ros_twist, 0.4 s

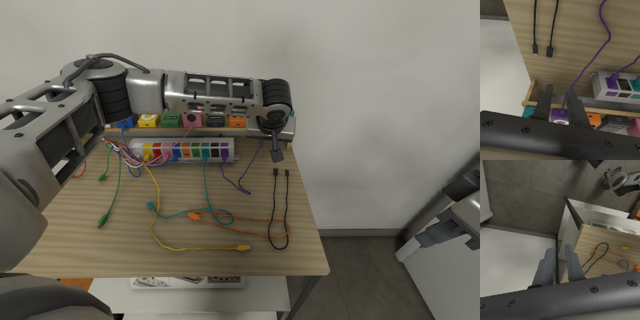R 392 -167 194, 11 14 -98, -78 63 0, 19. L 576 162 138, 47 14 -87, -27 96 1, 24. Base. Head 25 42. Camera 116 35 501, 67 31 -67, 42 -91 0

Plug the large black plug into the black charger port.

right_twist: {linear: {x: 0.000, y: 0.000, z: 0.000}, angular: {x: 0.00, y: 0.00, z: 0.00}}
right_gripper: {position: 0.019}
left_twist: {linear: {x: 0.069, y: -0.053, z: -0.098}, angular: {x: -0.01, y: 0.00, z: -0.01}}
left_gripper: {position: 0.024}
cmd_vel: {linear: {x: 0.000, y: 0.000}, angular: {z: 0.000}}
head: {pan: 0.00, tilt: 0.00}
